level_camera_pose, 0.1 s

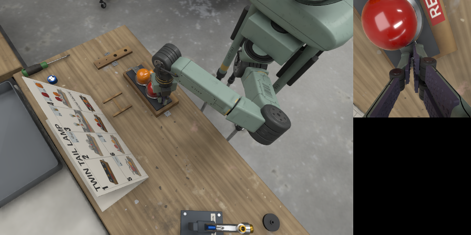R 32 784 444, 0 100 0, 98 0 21, 3. Camera 1714, 10 90 42, 99 -11 0
R508696361500600500598500521003

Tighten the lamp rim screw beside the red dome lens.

R508696361500600500600500499000
